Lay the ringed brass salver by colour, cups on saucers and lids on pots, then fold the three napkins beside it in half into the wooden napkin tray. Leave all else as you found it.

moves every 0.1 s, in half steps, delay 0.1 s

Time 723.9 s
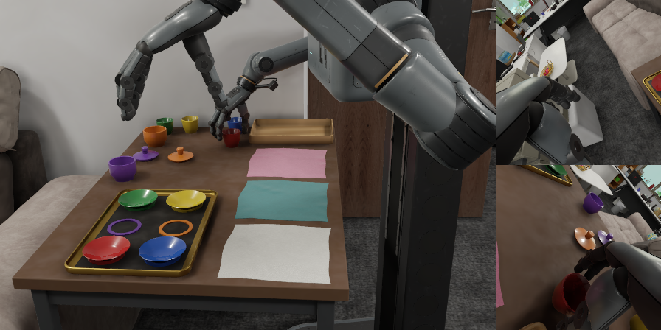C523 R479641643497600506413500452074t517502624i528592625m506593625r487540566e584563655 L471555425500600501600500509096t517513622i529394623m506393625r482393621e562565420

hold
R500500500
Rt500501500i500499500m500497500
Rt500507500i499493500m500492500
Rt500511500i499490500m500488500
Rt500510500i499490500m500488500
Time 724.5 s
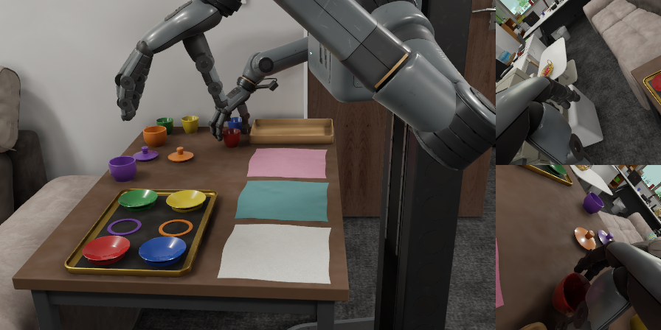C523 R479641643497600506413500452068t517504624i527589625m506588625r487540567e584563655 L471555425500600501600499509096t517513622i529394623m506393625r482393621e562565420

Rt500510500i499490500m500488500
Rt500509500i499489500m500489500
Rt500504500i499489500m500499500
Rt500502499i500501499m500500499
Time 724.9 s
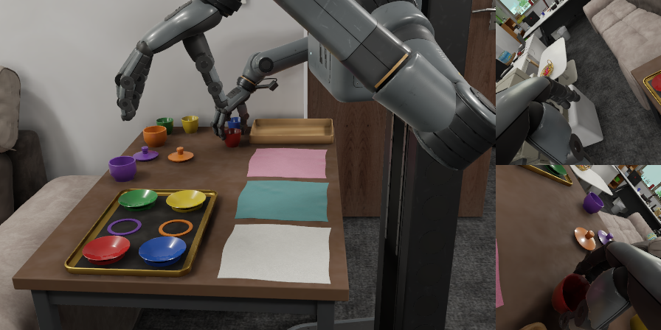C523 R479641643497600506413500452049t517512624i526578625m506577625r487540567e584563655 L471555425500600501600499509096t517513622i529394623m506393625r482393621e562565420

Rt500507499i500501499m500499499r500500497
Rt501511499i500500499m500496499
Rt501509499i500497500r500500497
Rt501510499i499493500m500492499r500500497
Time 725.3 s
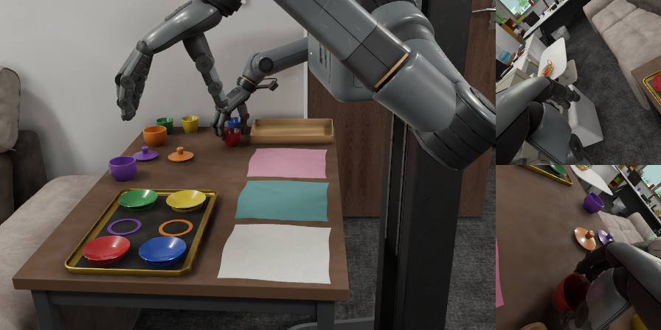C523 R479641643497600506413500452049t517514624i527580625m506578625r487540564e584563655 L471555425500600501600499509096t517513622i529394623m506393625r482393621e562565420

Rr500500497
Rt500510499r500500497
Rr500500497
hold
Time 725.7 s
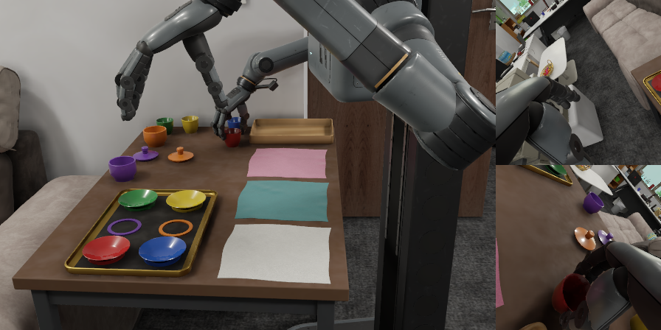C523 R479641643497600506413500452048t517513623i526578625m506577625r487540561e584563655 L471555425500600501600499509096t517513622i529394623m506393625r482393621e562565420

R500494500r500501497
R500488500
R500480500
R500472496t501511499r500501499
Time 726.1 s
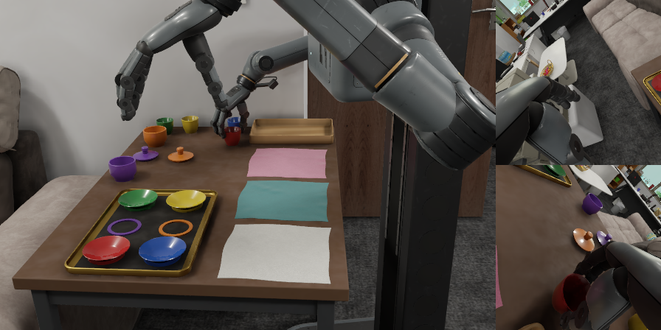C523 R479640643497600506413500452048t517513623i526578625m506577625r487541558e584562655 L471555425500600501600499509096t517513622i529394623m506393625r482393621e562565420

R489464479
R478464457
R466476436502498501500
R459488422
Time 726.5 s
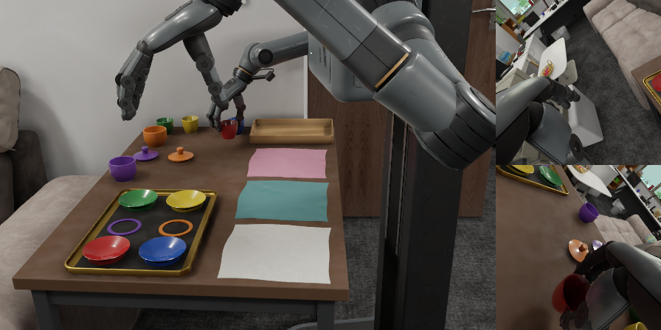C523 R476633637497600506413500451048t517513623i526578625m506577625r487542557e584562655 L471554425500600501600500509096t517513622i529394623m506393625r482393621e562565420

R456494419500498500500
R458494418
R458494418500498500500
R456494417
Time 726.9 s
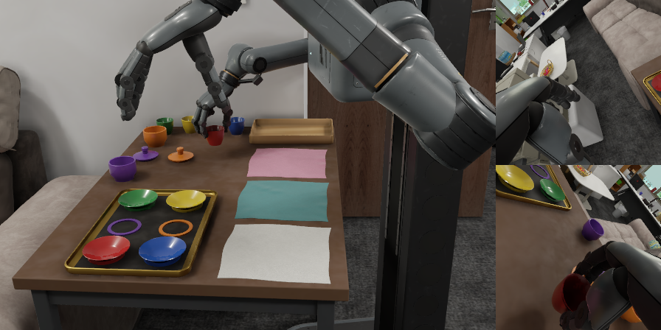C523 R465631616497600507413501450048t517513623i526578625m506577625r487542557e571576656 L471554425500600501600500509096t517513622i529394623m506393625r482393621e562565420

R458496420500498500500
R458496418498496499500
R458494418
R458494418e428554471
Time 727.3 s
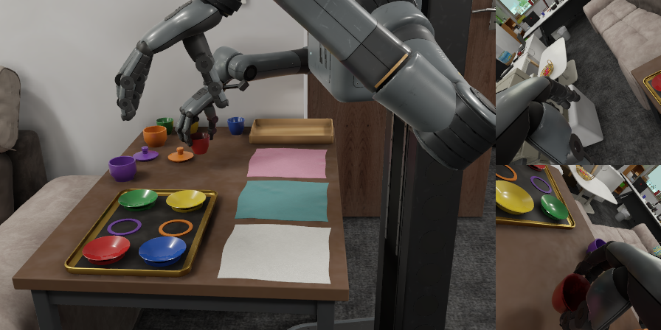C523 R457630601497600507414501448048t517513623i526578625m506577625r487542557e559584655 L471555425500600501600500509096t517513622i529394623m506393625r482393621e562565420

R461496417499498502500
R464496414499496502500
R468498415
R471500412498496499500
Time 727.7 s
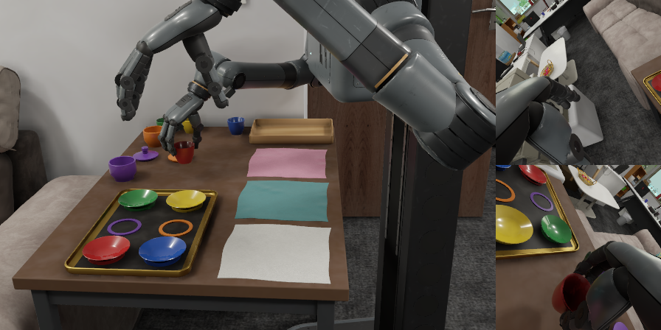C523 R449629582496600507415500447048t517513623i526578625m506577625r487542557e542595647 L471555425500600501600500509096t517513622i529394623m506393625r482393621e562565420

R473500413
R473498413500496500500
R473500413
R471500412499498502500
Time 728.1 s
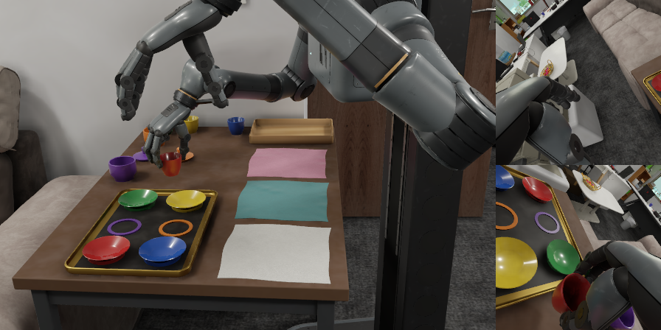C523 R443630563497600507417501445048t517513623i526578625m506577625r487542557e527601636 L471555425500600500600500509096t517513622i529394623m506393625r482393621e562565420

R471500412497496501500
R471498412
R473498413500496500500
R473500413
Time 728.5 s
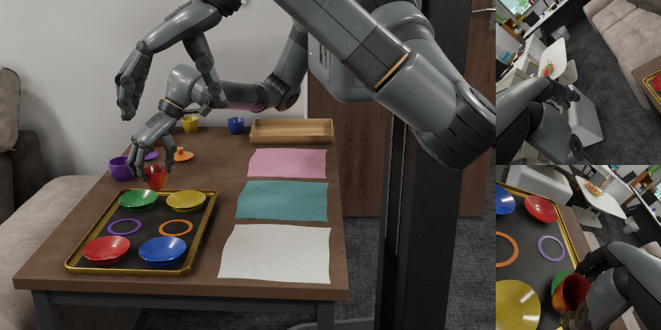C523 R436630543496600506418500443048t517513623i526578625m506577625r487542557e515604623 L471555425500600500600500509096t517513622i529394623m506393625r482393621e562565420

R473500413498498499500
R472500410497496501500
R474500411
R473498413500498500500e443472446
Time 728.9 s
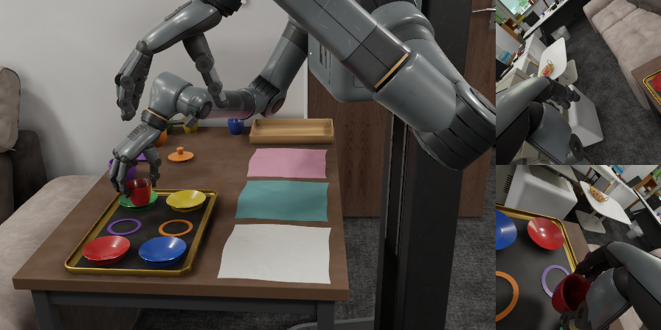C523 R430630524496600507419501441048t517513623i526578625m506577625r487542557e504603608 L471555425500600501600499509096t517513622i529394623m506393625r482393621e562565420

R474498411498496499500e431456457
R473498413497496501500e429444460
R473500413497496501500e429436456
R472500417e444440445
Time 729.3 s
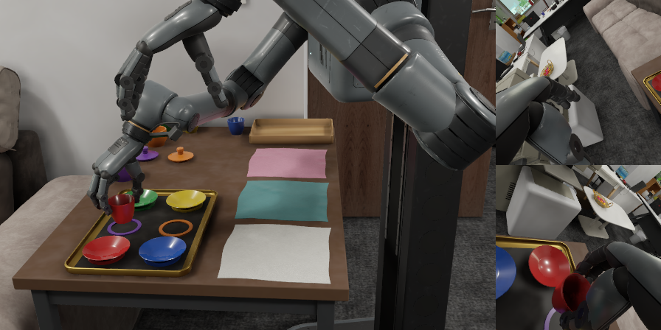C523 R425630504496600507421501439048t517513623i526578625m506577625r487542557e490594596 L470555425500600501600500509096t517513622i529394623m506393625r482393621e562565420

R476502427498498499500e470458437
R483506442
R491518467
R495526490
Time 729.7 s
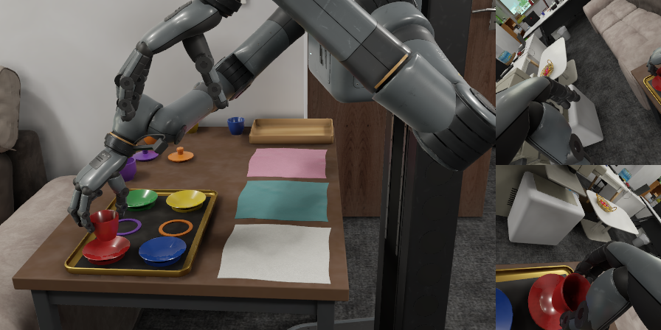C523 R420631489496600507422501438048t517513623i526578625m506577625r487542557e482584583 L471555425500600501600499509096t517513622i529394623m506393625r482393621e562565420

R500518500
R499506502
hold
hold
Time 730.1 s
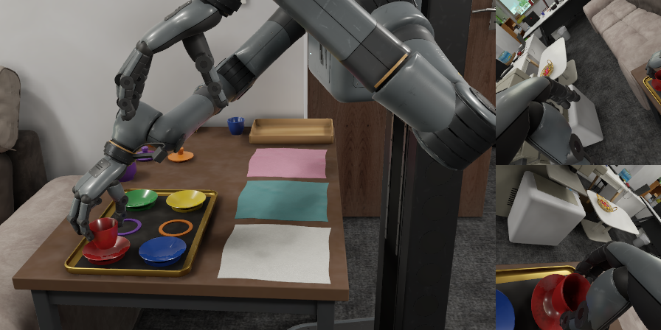C523 R420635489496600506422501438048t517513623i526578625m506577625r487542557e483584581 L470555425500600501600499509096t517513622i529394623m506393625r482393621e562565420

R502500501
R501504503
R501508503500498500500
R500510500
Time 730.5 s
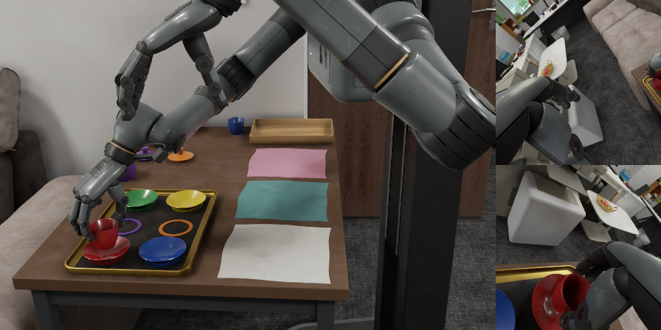C523 R420635489496600506422500438048t517513623i526578625m506577625r487542557e483585581 L471555425500600501600499509096t517513622i529394623m506393625r482393621e562565420

R500512500
R502510501
R502510501
R502510501
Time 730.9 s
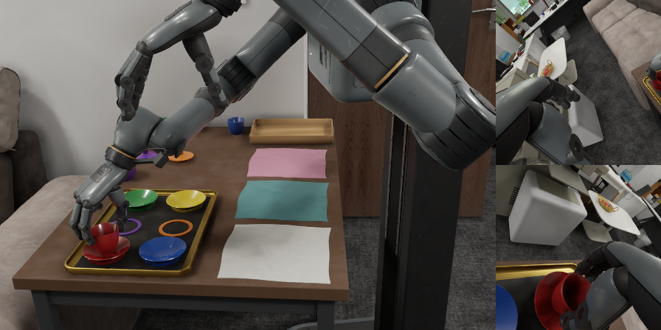C523 R420638489496600506422500437048t517513623i526578625m506577625r487542557e484585581 L470555425500600501600499509096t517513622i529394623m506393625r482393621e562565420

R502510501
R501508498t502511499i500495499m500493498r500501499
R500500500
hold
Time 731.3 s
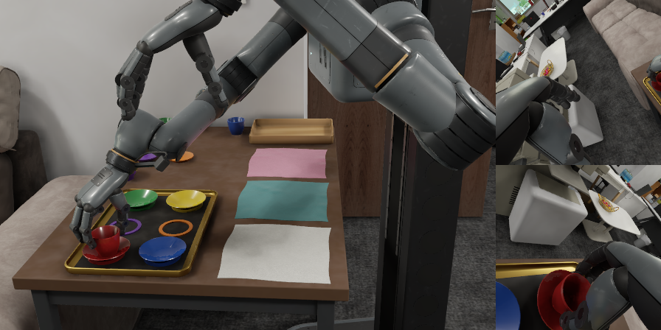C523 R420639489496600506422500437048t517513623i526578625m506576625r486543556e484586581 L471554425500600501600500509096t517513622i529394623m506393625r482393621e562565420

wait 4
Rm500494499
Rt500505500i500498500m500497500
Rt500499500i500501500m500501500
hold
Rt500498500i500502500m500502500
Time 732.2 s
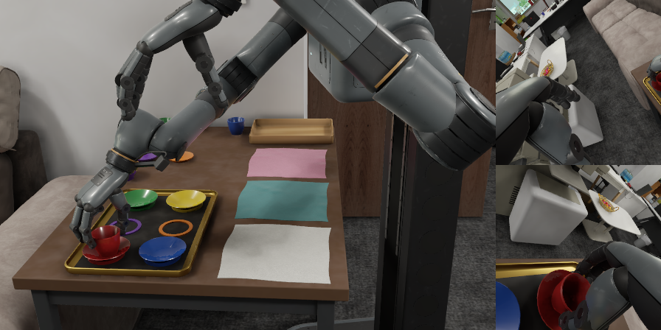C523 R420639489496600506422501437049t518512624i526579625m506577625r486543556e484586581 L471555425500600501600499509096t517513622i529394623m506393625r482393621e562565420

Rt500498500i500502500m500502500
Rt500497500i500503500m500503500
Rt500492500i501509500m500511500r500498504
Rt499492500i501510500m500512500r500499505
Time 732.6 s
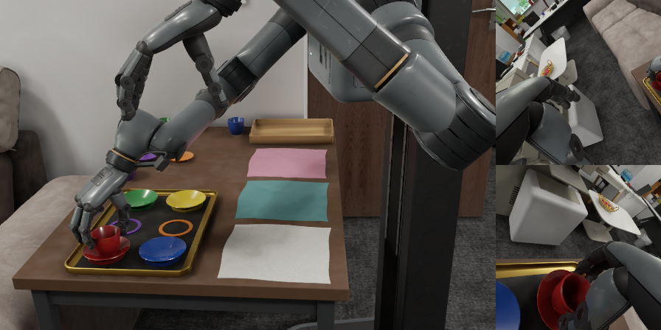C523 R420639489496600506422500437055t518509624i527582625m506580625r486543556e484586581 L471555425500600501600499509096t517513622i529394623m506393625r482393621e562565420

Rt499495500r500499505
Rr500499506
Rr500499505
Rr500499505
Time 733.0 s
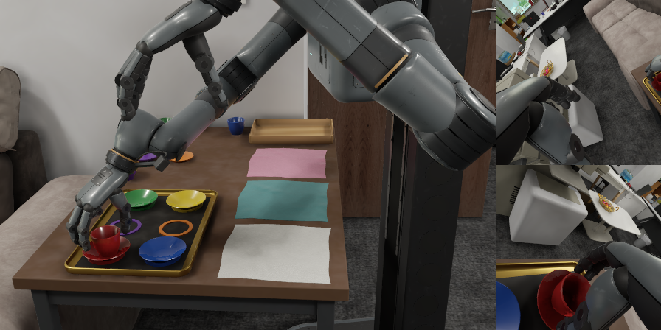C523 R420639489496600506422500437072t517503624i528591625m506591625r487541563e484586581 L471555425500600501600499509096t517513622i529394623m506393625r482393621e562565420

hold
hold
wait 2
R500492500
R500478500
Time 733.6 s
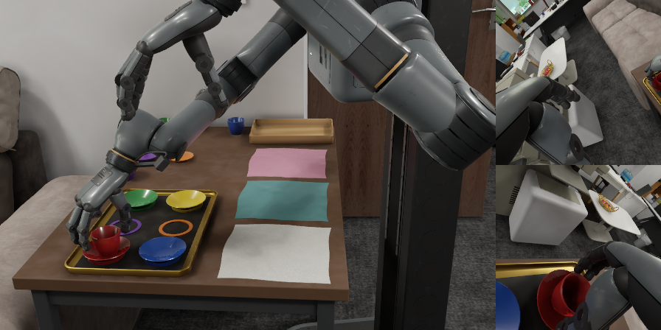C523 R420639489496600506422500437072t517503624i528591625m506591625r487540567e484586581 L471555425500600501600499509096t517513622i529394623m506393625r482393621e562565420

R503460510499502502500
R507446526500508500500
R514456552502516501500
R522480579502524501500e509522566
